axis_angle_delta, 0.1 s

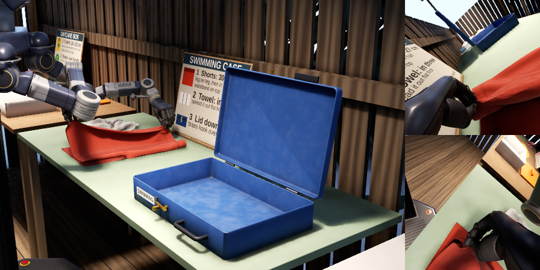R 207 153 147, 14 -20 -97, -54 81 -24, 0, tips 14 55 118, 23 46 122, 4 59 126, -13 50 122, -28 52 109. L 608 299 75, 20 -27 -94, -55 77 -34, 0, tips 17 -50 119, 22 -61 126, 4 -55 125, -12 -51 122, -28 -52 109. Base. Camera 793 -2045 716, 0 96 -28, 100 0 -1

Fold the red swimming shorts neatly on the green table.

right position: -0.8 1.2 -2.8; rotation: -0.75 -0.56 0.36 2.2; thumb: 0.6 2.1 -1.4; index: -0.3 -1.0 -0.6; middle: 0.1 -1.4 -0.6; ring: 0.0 0.1 0.0; little: 0.0 0.1 0.0
left position: -0.2 0.4 -0.8; rotation: -0.84 -0.54 0.00 3.1; thumb: 0.4 -2.5 -1.5; index: -0.2 2.6 -1.1; middle: 0.1 1.0 -0.5; ring: 0.0 -0.1 0.0; little: 0.0 0.0 0.0
base: 0.0 0.0 0.0
